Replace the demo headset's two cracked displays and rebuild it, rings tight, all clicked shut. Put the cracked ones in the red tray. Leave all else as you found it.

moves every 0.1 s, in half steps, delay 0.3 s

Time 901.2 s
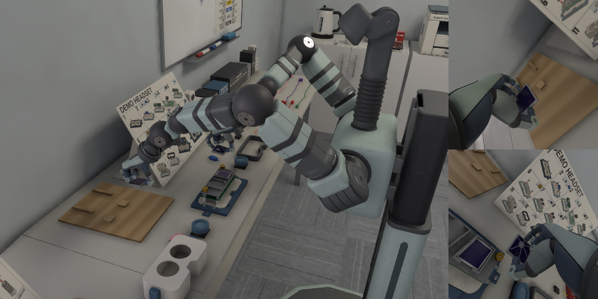C528 R499659552500600501411499545025t513514591i514565591m505538553r491535548e565580580 L442662497503600496594495467026t513486590i514434591m506462552r492465547e518579454

R513500612503510506500 L605496539493502495500
R513502614503510504500 L605496541495502495500
R511500612503508504500 L603496540495502495500
R511500612503508504500 L598496537495502495500
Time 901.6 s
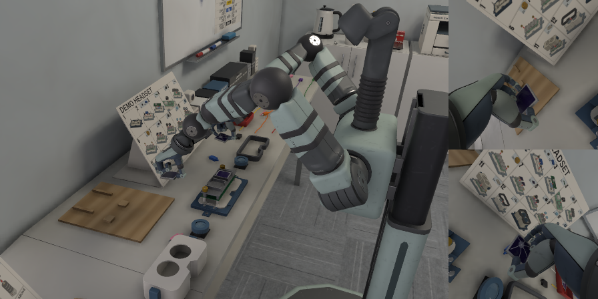C528 R501659576497600503414496551025t513514591i514565591m505538553r491535548e574583595 L465660506507599492593491465026t513486590i514434591m506462552r492465547e527571458

R510500610503510506500 L583504531495502497500
R512500610503510506500e540534539 L566514524
R510500610503510504500 L541530515498500498500
R510502610503508504500 L520542507500500498500
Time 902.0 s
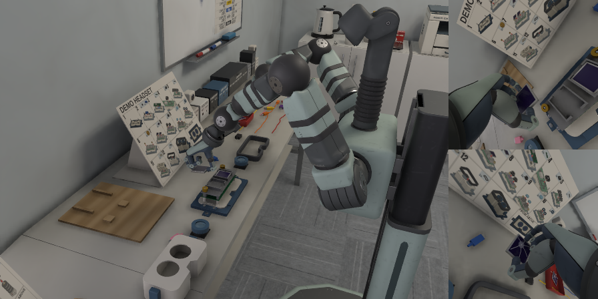C528 R503660598495600504417493555025t513514591i514565591m505538553r491535548e585588606 L484660514510599489592487464026t513486590i514434591m506462552r492465547e536565464

R510502610503508506500 L506540501
R510500610503510506500 L502528498
R513498612505510503500 L502514498
R513498612505510503500
